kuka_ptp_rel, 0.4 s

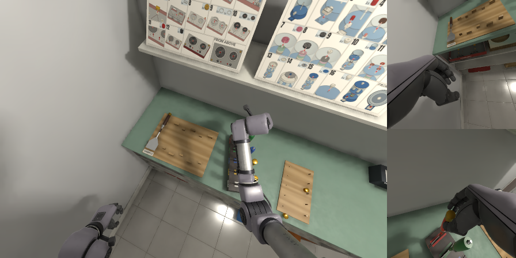R joints 15 -1 94 -32 -82 78, 553 -350 325, 32 9 -94, 26 -96 0, 32, tips 15 23 124, 23 70 126, 5 70 125, -11 40 63, -27 38 57. L joints -50 28 132 11 -55 20, 195 337 214, -21 -1 -98, -98 4 21, 26, tips 15 -26 124, 22 -68 126, 5 -68 126, -11 -40 66, -27 -38 59. Torso joints 761. Base. Camera 222 -7 993, 44 -5 -90, -11 -99 0

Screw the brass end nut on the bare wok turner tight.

R: PTP_REL {A1 -3.50, A2 19.64, A3 6.60, A4 48.76, A5 8.41, A6 -41.77}
R: GRIP(29.6)
R: SET_thumb({thumb_x -0.1, thumb_y 1.4, thumb_z 0.0})
R: SET_index({index_x 0.4, index_y -3.0, index_z 0.0})
R: SET_middle({middle_x 0.0, middle_y -2.4, middle_z -0.1})
R: SET_ring({ring_x 0.1, ring_y 0.6, ring_z 1.0})
L: PTP_REL {A1 -0.01, A2 0.18, A3 -0.01, A4 0.02, A5 0.05, A6 0.15}
L: GRIP(26.7)
